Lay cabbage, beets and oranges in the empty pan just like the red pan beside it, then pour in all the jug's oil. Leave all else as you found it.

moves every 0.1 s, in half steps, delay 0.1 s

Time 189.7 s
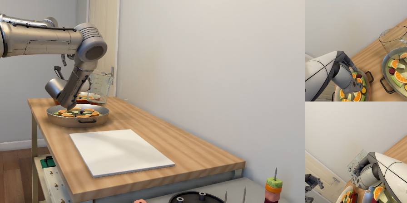C511 R417547598472505596595491529005t517542633i524564635m507562635r489559629e446501484 L385531645500600500413500451024t514477634i516421636m507453580r489457571e278480603

R603496529505494488500t496519492r499500500e529540470
R604498526504494491500t496519492e518532481
R602498527503494495500t496518493
R603504529503494495500t496518493
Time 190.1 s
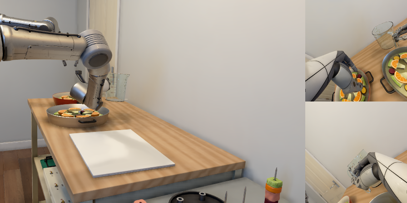C511 R438547604467504594593482533004t517542633i524564635m507562635r488560630e450507480 L385531645500600500413500451024t514477634i516421636m507453580r489457571e278480603

R598516528501494498500t496518493r500501501
R592530525501494498500t496518493e483564515
R577548519502494499500t496518492e473578522
R554562508500494500500t496518492r500499500
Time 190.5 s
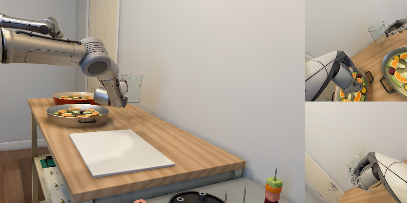C511 R458552610462503592590480538004t517542633i524564635m507562635r488561631e447518482 L385531645500600500413500451024t514477634i516421636m507453580r489457571e278480603

R528562503t496518493
R508548500t496518493e471564516
R499532498t496518493r500499500
R498514494t496518493
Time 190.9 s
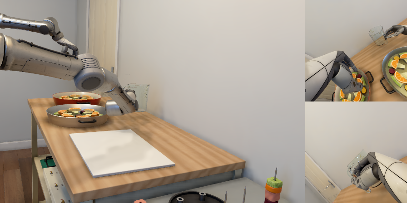C511 R464564611459504591589480541005t517542633i524564635m507562635r488560631e443527484 L385531645500600500413500451024t514477634i516421636m507453580r489457571e278480603

Rt496518493
Rt496518493r500499500
Rt496518493
Rt496518493r500498499
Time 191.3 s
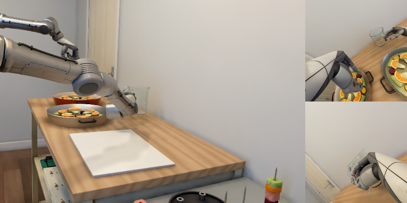C511 R464566611460504592590481540005t517542633i524564635m507562635r488559631e442530484 L385531645500600500413500451024t514477634i516421636m507453580r489457571e278480603

R497496497501500498500t497518493
R497494495t497518493i498485494
Rt497519493
Rt497519493r501500500
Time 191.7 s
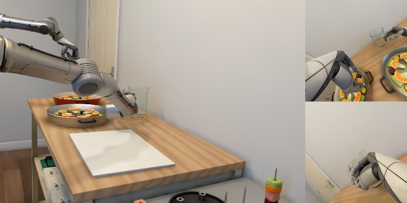C511 R464566611460504592589480540005t517542633i524564635m507562635r488559630e442530484 L385531645500600500413500451024t514477634i516421636m507453580r489457571e278480603

Rt496518493
Rt496518492
Rt496518492
Rt496518492
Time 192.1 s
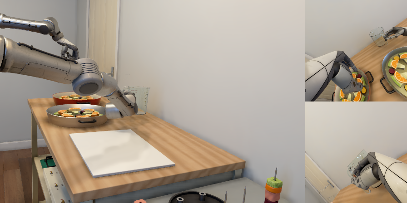C511 R464566611460504592589480540004t517542633i524564635m507562635r489559630e443529484 L385531645500600500413500451024t514477634i516421636m507453580r489457571e278480603

Rt496518493r499500500
R497506497499500504500t496518493
R497518497495498512500t496518493
R497526497491498519500t496518493
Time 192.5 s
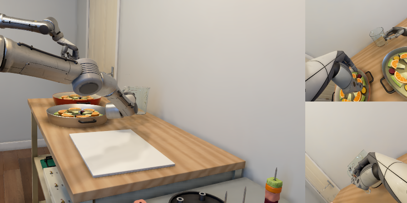C511 R463567611460503591590482540005t517542633i524564635m507562635r488559630e442530484 L385531645500600500413500451024t514477634i516421636m507453580r489457571e278480603

R499526496489500521500t496518493r500499500
R498522494490502517500t496518493
R498514494492500510500t496519493
R499506496495500505500t497519492i499488495r501496498
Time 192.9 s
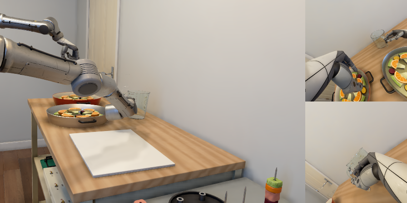C511 R463572611459504591591496541005t517542633i524562635m507562635r488561631e442530485 L385531645500600500413500451024t514477634i516421636m507453580r489457571e278480603

R499502496t497517493i499490496
R497500497499500502500t499507498i500496499m500499500r500498499
Rt500501500i500501500m500501500r499500500
Rt500499500r499500500
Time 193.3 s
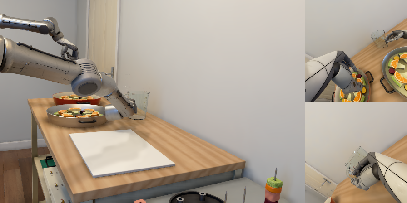C511 R464573612459505591591500542006t517540634i525562635m507563635r489563632e441530485 L385531645500600500413500451024t514477634i516421636m507453580r489457571e278480603

Ri499501500m500501500r500501500
Ri499501500m500501500
Rt500499500i499503500m500503500r500502500
R498496494t500498500i500503500r500502500
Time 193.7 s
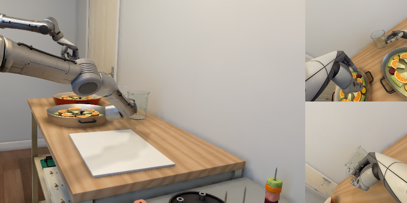C511 R464573612459505591591500542009t517539634i524564635m507564635r488564632e442530485 L385531645500600500413500451024t514477634i516421636m507453580r489457571e278480603

Ri500502500
Rt500498500i501500500r500502500
Rt500498500i501500500
R500496492t500498500m499500500
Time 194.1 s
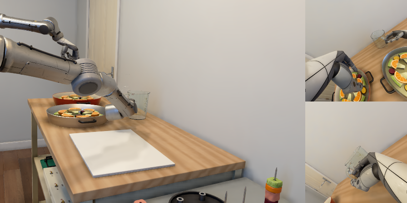C511 R464573611459505591591500542013t516537634i524566635m507567635r488566632e442530485 L385531645500600500413500451024t514477634i516421636m507453580r489457571e278480603

R502496485t500497500i500502500m499501500r500501499
R507496471t499496500i500504500m499503500r500503499
R514494459
R523488440
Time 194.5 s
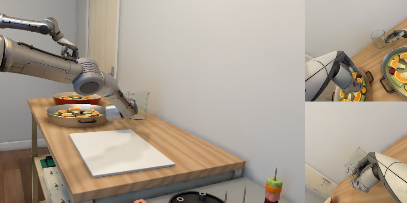C511 R465573608459505591591500541019t516533634i524568635m506568635r488569631e446528481 L385531645500600500413500451024t514477634i516421636m507453580r489457571e278480603

R528478426
R532466419
R531456421
R524452436e535448453
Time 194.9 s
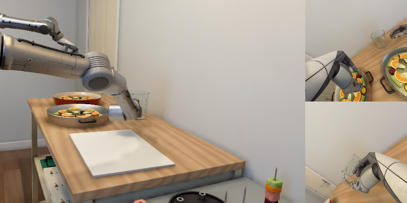C511 R471569594459505591591500541021t516532634i525570635m506570635r488570631e457519467 L385531645500600500413500451024t514477634i516421636m507453580r489457571e278480603

R515454455e523456469
R506470476e510474489
hold
hold
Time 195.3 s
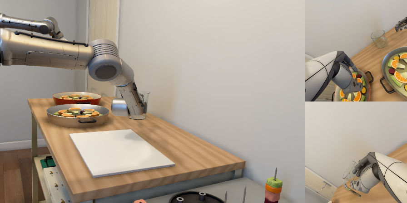C511 R474562587459505591591500541021t516532634i525570635m506570635r488570631e461512462 L384531645500600500413500451024t514477634i516421636m507453580r489457571e278479603

hold
hold
hold
hold
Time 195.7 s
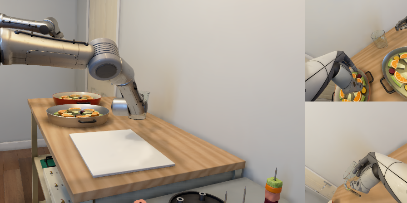C511 R475562587459505591591500542021t516532634i525570635m506570635r488570631e461512462 L385531645500600500413500451024t514477634i516421636m507453580r489457571e278479603

hold
hold
hold
hold
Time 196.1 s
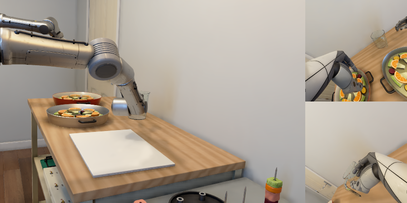C511 R475562587459505591591500542021t516532634i525570635m506570635r488570631e461512462 L385531645500600500413500451024t514477634i516421636m507453580r489457571e278479603

hold
hold
hold
hold
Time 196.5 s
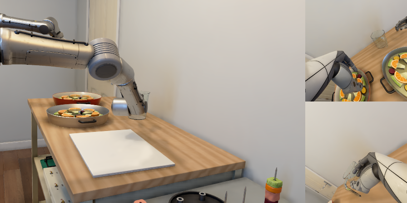C511 R474562587459505591591500542021t516532634i525570635m506570635r488570631e461512462 L385531645500600500413500451024t514477634i516421636m507453580r489457571e278479603

hold
hold
hold
hold
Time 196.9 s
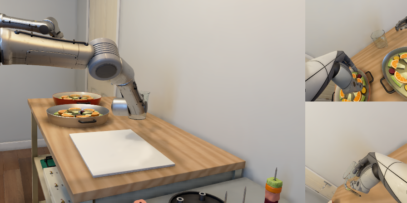C511 R474562587459505591591500542021t516532634i525570635m506570635r488570631e461512462 L385531645500600500413500451024t514477634i516421636m507453580r489457571e278479603

done
